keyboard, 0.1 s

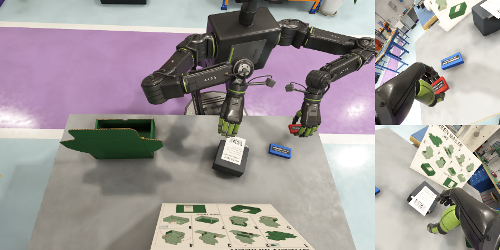R 181 699 368, 2 100 -1, -20 0 -98, 66, tips 15 6 124, 21 88 125, 4 88 125, -13 88 122, -28 90 109. L 484 795 407, 0 100 0, 0 0 100, 34, tips 15 -23 124, 21 -73 125, 3 -73 125, -12 -72 121, -28 -70 109. Base. Camera 1657, 1 89 46, 100 -2 0

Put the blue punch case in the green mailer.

R> d12 s3 e1 L> d9 r5 w5 x15
